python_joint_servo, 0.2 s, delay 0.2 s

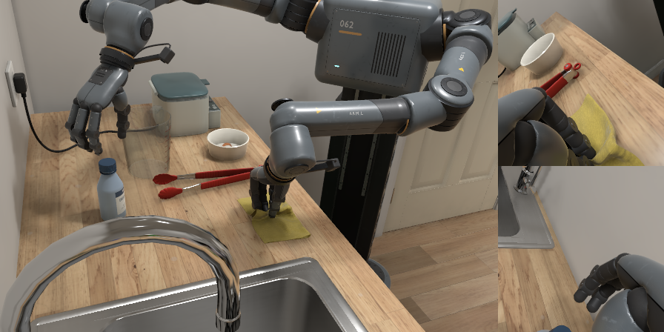R joints 91 74 -96 63 -78 48 -167, 712 -367 183, 0 0 -100, 100 -9 0, 56, tips 16 10 124, 27 83 124, 6 83 124, -16 82 121. L joints 72 14 -60 56 104 -87 -84, 554 -80 18, 1 1 -100, 72 70 2, 0, tips 15 -38 125, 24 -52 125, 6 -52 125, -13 -48 121. Torso joints 692. Camera 1311 179 585, -80 -33 -50, -41 91 5
right.servo_j([1.588, 1.296, -1.678, 1.104, -1.356, 0.834, -2.917])
right.gripper.move(0.056)
right.move_thumb(0.016, 0.010, 0.124)
right.move_index(0.027, 0.083, 0.124)
right.move_middle(0.006, 0.083, 0.124)
right.move_ring(-0.016, 0.082, 0.121)
left.servo_j([1.260, 0.242, -1.039, 0.983, 1.809, -1.520, -1.474])
left.gripper.move(0.000)
left.move_thumb(0.015, -0.038, 0.125)
left.move_index(0.024, -0.052, 0.125)
left.move_middle(0.006, -0.052, 0.125)
left.move_ring(-0.013, -0.048, 0.121)
torso.move(0.692)

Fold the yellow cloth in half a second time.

right.servo_j([1.589, 1.298, -1.678, 1.108, -1.358, 0.835, -2.914])
right.gripper.move(0.055)
right.move_thumb(0.017, 0.011, 0.123)
left.servo_j([1.282, 0.265, -1.016, 0.987, 1.819, -1.556, -1.467])
left.move_thumb(0.021, -0.073, 0.108)
left.move_index(0.022, -0.031, 0.115)
left.move_middle(0.006, -0.040, 0.119)
